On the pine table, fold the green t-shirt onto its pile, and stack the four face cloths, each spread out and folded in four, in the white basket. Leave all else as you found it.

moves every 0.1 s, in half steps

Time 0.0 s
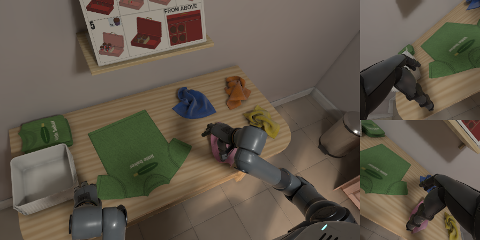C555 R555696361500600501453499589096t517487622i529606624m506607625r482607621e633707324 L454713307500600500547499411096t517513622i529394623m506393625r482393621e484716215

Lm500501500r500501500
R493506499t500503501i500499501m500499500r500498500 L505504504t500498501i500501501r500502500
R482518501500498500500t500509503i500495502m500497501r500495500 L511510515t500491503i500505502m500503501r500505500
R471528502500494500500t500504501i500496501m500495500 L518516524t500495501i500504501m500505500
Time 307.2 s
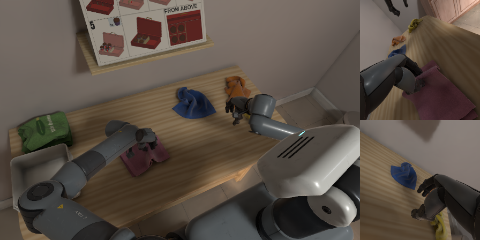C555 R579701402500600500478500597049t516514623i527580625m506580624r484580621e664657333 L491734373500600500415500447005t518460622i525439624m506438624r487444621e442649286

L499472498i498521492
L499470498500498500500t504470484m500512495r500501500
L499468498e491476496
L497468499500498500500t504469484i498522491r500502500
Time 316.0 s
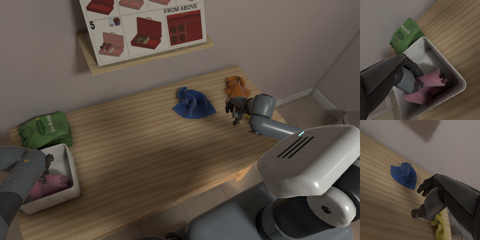C555 R579702402500600500478500598049t516514623i527580625m506580624r484580621e664657332 L402723329516593466540463416003t512461622i524443624m506439625r487446621e431627250

L499506503
hold
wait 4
L500498500
L501498502
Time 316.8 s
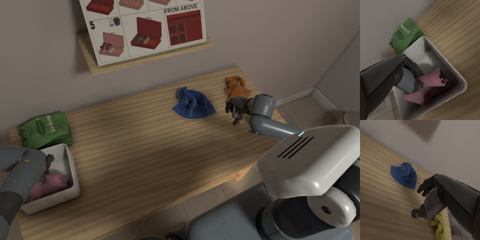C555 R579702402500600500478500598049t516514623i527580625m506580624r484580621e664657332 L402723330516593466540463416003t512461622i524443624m506439625r487446621e431628250

hold
hold
hold
L498500504e498496505
L497502506e498498508
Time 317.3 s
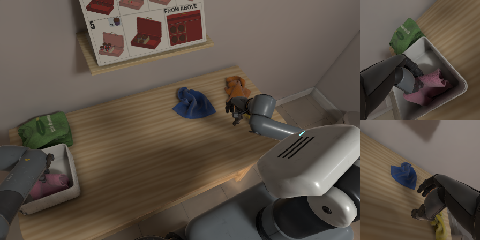C555 R579701402500600500478500597049t516514623i527580625m506580624r484580621e664657332 L402723330516593467540463416003t512461622i524443624m506439625r487446621e431627251

L494502510503500501500e499502510
L493504513
L493502516503500501500
L493502516504500502500
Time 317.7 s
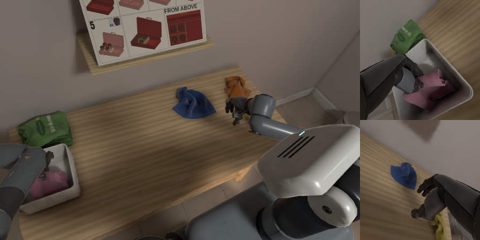C555 R579702402500600500478500597049t516514623i527580625m506580624r484580621e664657332 L400724333515594468540465415003t512461622i524443624m506439625r487446621e431628253

L490502515504500502500
L491504517504500502500
L493504516504500502500
L492504514504500502500
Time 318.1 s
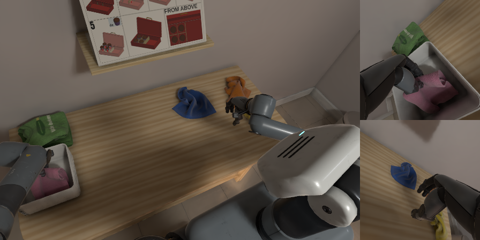C555 R579702402500600500478500598049t516514623i527580625m506580624r484580621e664657332 L398725337513595471541468414003t512461622i524443624m506439625r487446621e431630255

L492506514504500502500
L493508513505500502500
L493508513506500503500
L493510513506500503500
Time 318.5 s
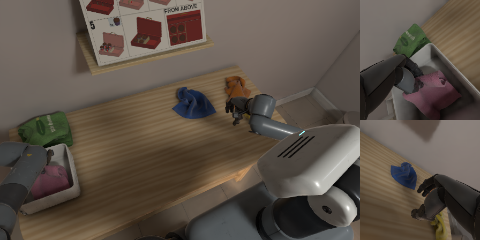C555 R579702402500600500478500598049t516514623i527580625m506580624r484580621e664657332 L397727340512596475541472413003t512461622i524443624m506438625r487446621e431632257

L495512512506500503500
L495512512506500503500
L494512510506500503500
L496512509506500503500
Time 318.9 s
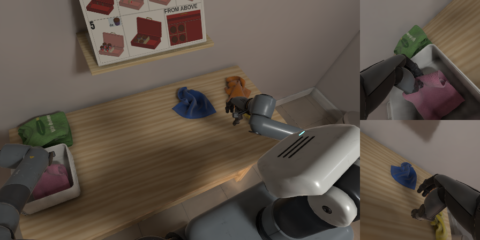C555 R579702402500600500478500598049t516514623i527580625m506580624r484580621e664657332 L395729343510597479542477412003t512461622i524443624m506438625r487446621e432634258

L498512508506500503500
L497514506506500503500
L497514506506500503500
L498514504506500503500
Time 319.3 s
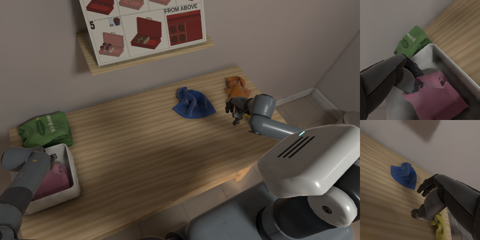C555 R579702402500600500478500597049t516514623i527580625m506580624r484580621e664657332 L395732344507598484542482411003t512460622i524443624m506438625r487446621e432636258

L498514504506500503500i498520491
L498516504506500503500
L499516503508500502500
L499516503508500502500
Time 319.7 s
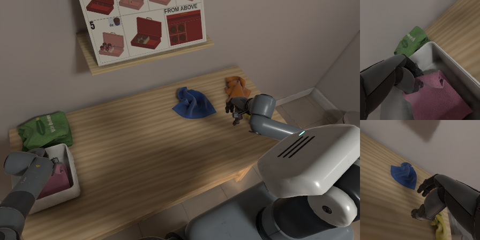C555 R579702402500600500478500597049t516514623i527580625m506580624r484580621e664657332 L394736345505599489542488410003t512460622i524443624m506438626r487446621e432638258

L499516503506500503500
L501514502506500503500
L501510502
L500508500504500502500
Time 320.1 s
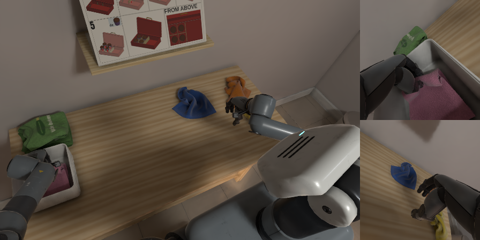C555 R579702402500600500478500597049t516514623i527580625m506580624r484580621e664657332 L394739346504600492542492410003t512460622i524443624m506438626r487446621e433641257

hold
L500502500
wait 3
Lt509472487i499517493m500513495r500501500
Lt507487496i499509497m500508497r500498500
L501500497t505502501i500500499m500503499r500495499
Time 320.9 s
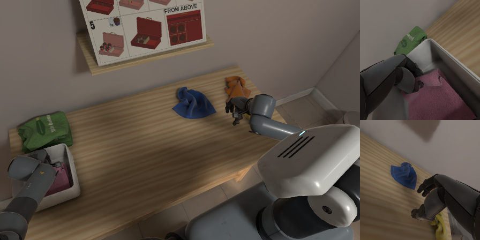C555 R579702402500600500478500598049t516514623i527580625m506580624r484580621e664657332 L394739346503600493542493410004t512461622i524442625m506438626r487444622e433642257

L501500497502500499500t505508502i500495500m500500499r499492499
L501500497t506506501i500498500m500502498r500496499
Lt504509500i501494500m500497498r499493500
L502500499501500502500t503505500i500497500m500499499r500498500
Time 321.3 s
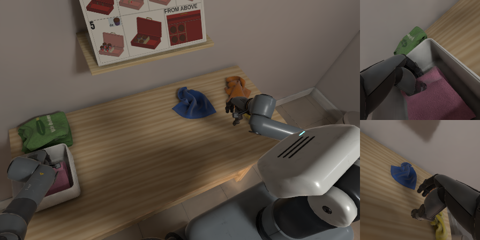C555 R579702402500600500478500598049t516514623i527580625m506580624r484580621e664657332 L394739345503600494542493410016t518470624i525437625m506438624r486437621e433641256

L502500499t501508500i501494500m500494500r499494500
L501500497t499502500i500498500m500497501r500497500
L501498497503500501500t498502500i500497500m500496501r500496500
Lm500497500
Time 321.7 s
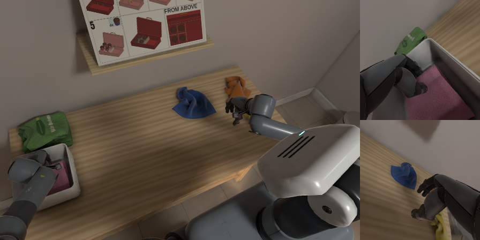C555 R579702402500600500478500597049t516514623i527580625m506580624r484580621e664657332 L394739345502600496543495410025t517474624i525433625m506433625r486432621e433642255

L500496500m500498500
L501494502
L499488503
L499484503503500501500
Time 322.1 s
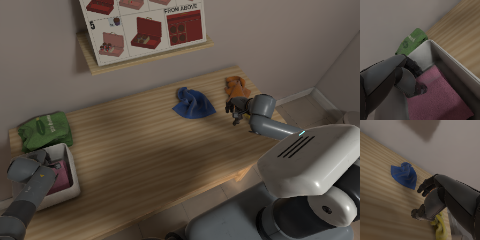C555 R579702402500600500478500597049t516514623i527580625m506580624r484580621e664657332 L394737345502600496543495410026t517475624i525432625m506432625r486432621e432641255

L498480501
L500478500
L499476503e498478497
L500478500
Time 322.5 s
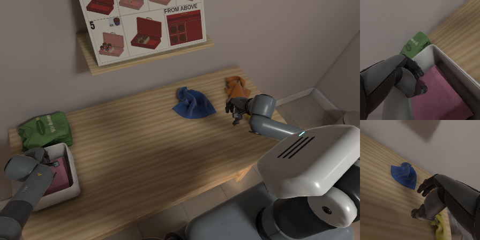C555 R579702402500600500478500598049t516514623i527580625m506580624r484580621e664657332 L394733346502600497543497410026t517475624i525432625m506432625r486432621e432638253

L499476498
L503474498
L502468496
L505468493
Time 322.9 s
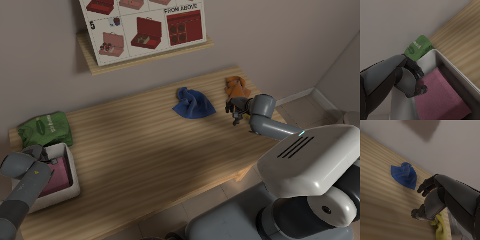C555 R579702402500600500478500598049t516514623i527580625m506580624r484580621e664657332 L395727345502600497543497410026t517475624i525432625m506432625r486432621e432634251

L504466491
L504466491
L504468491
L505472493
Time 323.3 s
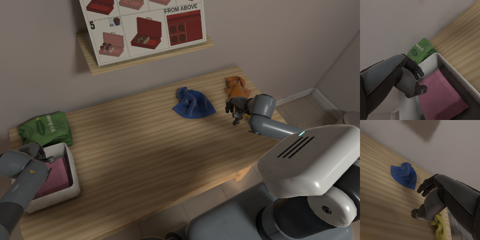C555 R579702402500600500478500597049t516514623i527580625m506580624r484580621e664657332 L395720343502600497543496410026t517475624i525432625m506432625r486432621e431630247

L503478494
L503482494
hold
hold
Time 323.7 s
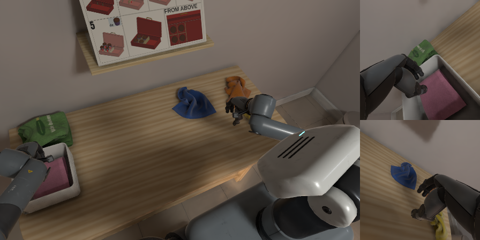C555 R579702402500600500478500597049t516514623i527580625m506580624r484580621e664657332 L396717342502600497543496410026t517475624i525432625m506432625r486432621e432627245

hold
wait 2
R500502504500504500500 L504492500502500499500
R499504510500508500500i500499500r500499500 L508486498503500498500t500501500i500499500m500499500r500499500
R498506513500512500500 L511480496504500495500
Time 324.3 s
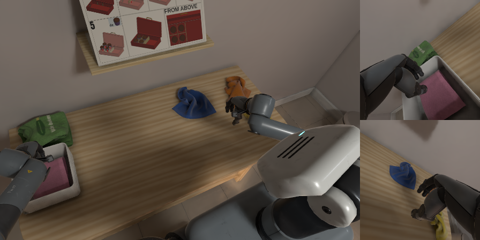C555 R579702403500600500481500598049t516514623i527580625m506580624r484580621e663658333 L397715342503600498543497410026t517475624i525432625m506432625r485432621e432626244

R499508514500514500500t500501500i500500501 L514478497503502494500t500502500i500498500m500498500r500498500
R498510517500516500500i500499500m500499500 L514474497506502494500t500501500m500499500
R497510520500518500500t500502500i500498500m500498500r500499500 L518472495505500493500t500502500i500498500m500498500r500498500
R498510522500518500500t501504500i500497499m500499500 L518472495507500492500
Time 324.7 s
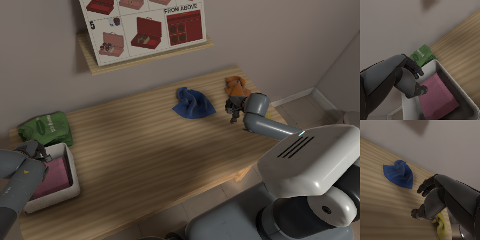C555 R578704406500600500493500600048t516515623i526579625m506579624r485579621e660662336 L400710341507600502542498409030t517476624i526430625m506430625r485430621e433623241

R497510523500520500500t500502500i500499500m500498500r500498500 L519470496507502492500t500502500i500498500m500498500r500498500
R497512523501522497500t500504500i500498500m500499500 L520472495506502490500i500499500r500499500
R496512525501522497500t500500501i500499500m500498500r500498500 L522474494506502490500t500502500i500499500r500499500
R496514525500522500500t500503500i500498500m500499500 L523480496506502490500i500499500m500499500
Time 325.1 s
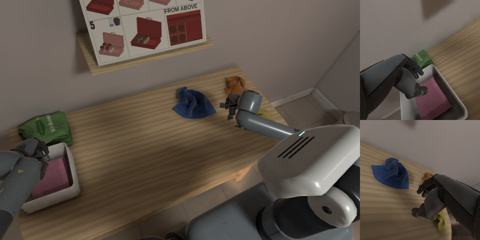C555 R578707411501600500508500600042t517518624i526576625m506577624r485577621e654666340 L405704340514599506541500409033t517478624i526428625m506428625r485428621e434619237

R498514524500522500500t500499500i500499500m500498500r500498500 L521482497506502490500t500502500i500498500m500498500r500498500
R496514525500522500500t500500499r500499500 L524484498505502488500
R496512525500522500500i500499500r500499500 L524488498504502486500
R496514525500522500500r500499500 L529490498506504485500t500501500
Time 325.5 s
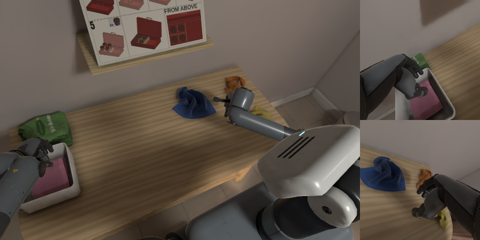C555 R577710417500600499525501597041t517518623i526575625m506575624r485576621e647671344 L410700340523597510540500408036t517480624i526427625m506426625r485426621e435617235

R496516525502522499500t500501500m500499500 L531490498507504484500t500502500i500499500m500499500r500499500
R495516524502522499500t500504500i500498500r500499500 L532490500506504483500
R493516525500522500500t500501500i500499500m500498500r500498500 L535490501507506480500i500498500m500498500r500498500
R492518527500522500500t500503500i500498500m500499500 L535490501507506480500
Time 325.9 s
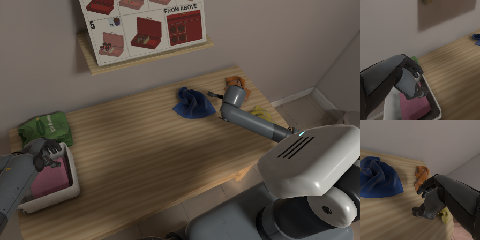C555 R576713422500600499541501591037t517520623i526574625m506574624r485575621e640674347 L418698340535593514536500407039t516481624i526425625m506425625r485425621e435616234

R493520529502524499500t501508499i500495499m500497500r500498500e465508520 L535492501507506480500t500502500i500498500m500498500r500498500
R493522529502524499500t500501500i500499500m500500501 L538494502507506480500
R492522530500524500500t500505500i500497500m500498500r500499500 L537494504507506480500
R492524530500524500500t499497501i500501501m500499500 L537496504505506481500i500499500r500499500
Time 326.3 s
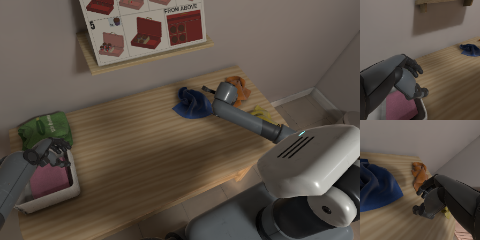C555 R574718429500600499557500582032t517524623i526571624m506573625r485573621e632676352 L426696341549586517532501405043t516483624i526424625m506423625r485423621e435616234

R492524530500524500500m500499500r500499500 L537496504505508481500t500501500m500499500
R493524529502524499500i500501500 L534498504505508481500
R492524527502524499500t500499500m500499500r500499500 L531500503505506484500t500501500i500499500m500499500r500499500
R493524525501522502500 L530502504505506484500
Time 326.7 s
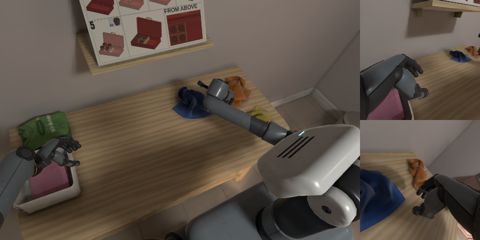C555 R573723435501600499571500571033t516522624i526571625m506572625r485572621e622678355 L434696341561578518528500404044t516484624i526423625m506422625r485423621e434619234

R493524525501522502500 L531502506505506484500t500501500i500499500m500499500r500499500e494510515
R494524522500520500500 L531506506505506484500e497508511
R493522520502516499500 L532506507503506485500t501502500i500499500m500499500r500499500e497520506
R495522516502516499500 L531508506503506485500e496530505
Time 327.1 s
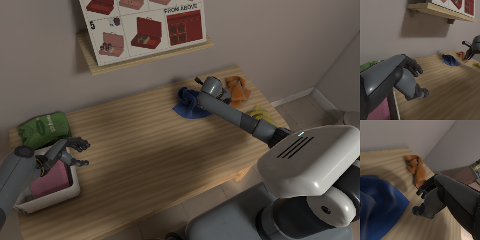C555 R571729440500600500580500560033t517522623i526572625m506571625r485572621e613678358 L441696343570569517523500403046t516484624i526422625m506422625r485422621e434622236

R494522515500514500500 L531508506505506484500i500499500m500499500r500499500e496534505
R496524514500514500500 L531508506503506485500t500501500e498536501
R496524514500514500500 L531508506503506485500i500499500r500499500e498536501
R496524514500514500500 L528508505503506485500e500534504
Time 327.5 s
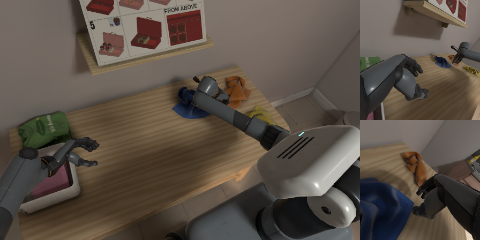C555 R570734443500600499586500550033t517522623i526572625m506571625r485572621e605678359 L448698344578560515519500402048t517486624i526421625m506421625r485421621e433629237

R495524512500512500500 L524508505502506487500e499528507
R496522509502510499500 L522508506503506489500e500528504
R496518509503510501500 L521506504501504490500i500499500m500499500r500499500e501530506
R497514506501508502500 L518506504500502491500e502526503
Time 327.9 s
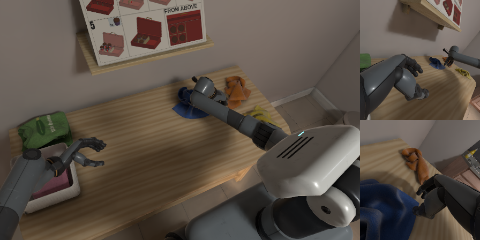C555 R569739445500600500590500543033t517522623i526572625m506571625r485572621e598676361 L453699345584553513515500401049t517486624i526421625m506421625r484420621e433635238

R498510505500506500500 L514504504501502493500
L507502501
hold
hold
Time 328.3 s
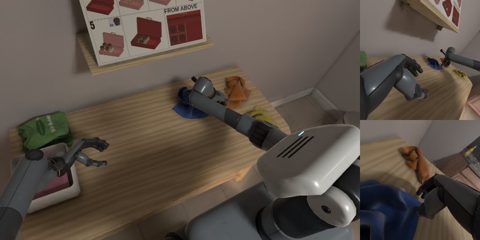C555 R569740446500600500591500540033t517522623i526572625m506571625r485572621e596675361 L455699345586550512514500401049t517486624i527420625m506420625r484420621e433638238

hold
R500504500r500499500
R497508499t501504500i500498500m500499500
R496508498t500502500r500499500
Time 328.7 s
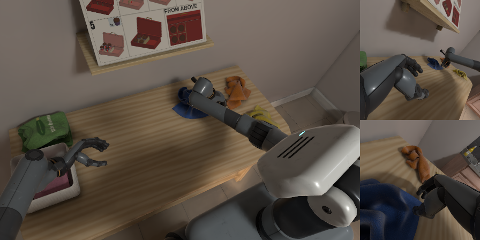C555 R569741445500600500591500540031t517524623i526571625m506571625r485571621e595675361 L455699345586550512514500401049t517486624i527420625m506420625r484420621e433638238

R496508498t500504500m500499500r500499500
R499510498t500499500m500499500
R499508498t500499500
Rt500499500
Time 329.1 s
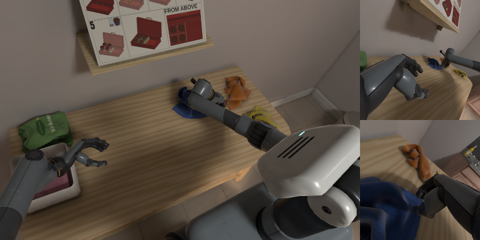C555 R569743445500600500591500541029t517524623i526570625m506570625r485570621e594676361 L455699345586550512514500401049t517486624i527420625m506420625r484420621e433638238

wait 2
R500500500
R500502500
R500504500
R500506500
R500506500
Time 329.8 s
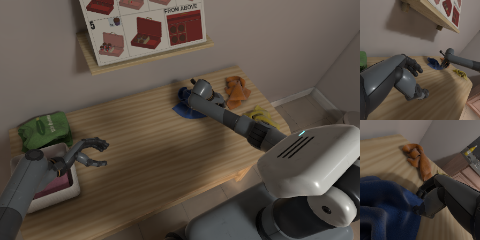C555 R568744445500600500591500541029t517524623i526570625m506569624r485570621e594676361 L455699345586550512514500401049t517486624i527420625m506420625r484420621e433638238

R500506500
R500506500
R500506500
R500506500t500503500i500499500m500499500r500496500
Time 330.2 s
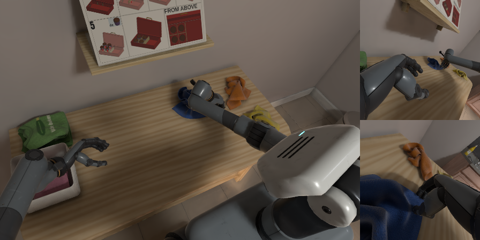C555 R568745445500600500591500541029t517524623i526570625m506569624r485570621e593676360 L455699345586550512514500401049t517486624i527420625m506420625r484420621e433638238

R500506500t501510498i500495499m500497499r501494500
Rt502517496i499491498m500495499
R502506499t502517495i499491498m500495499r500496500
Rt501509498 L501500502
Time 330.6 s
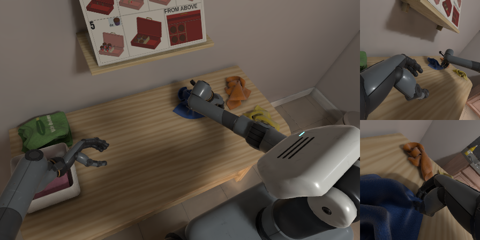C555 R568746445500600500591500541009t518538620i525562623m506565623r486564621e593676360 L455699345586550512514500401049t517486624i527420625m506420625r484420621e433638238

Rt500500501i500499500r500497500
R499504498t499496502i500501501
R499506498t499495502m500500501r500497500
Rt499495502i500501501
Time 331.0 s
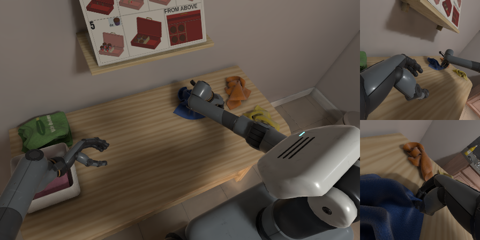C555 R569746445500600500591500540009t518538621i525562624m506564623r486561621e592676360 L455699345586550512514500401049t517486624i527420625m506420625r484420621e433638238

Rt499495501r500498500
Rt499495501i500501500m500500501r500499500
Rt499494501i500502500m500501501r500502500
Ri500502501r500504500
Rt500495502m500501501r500505500
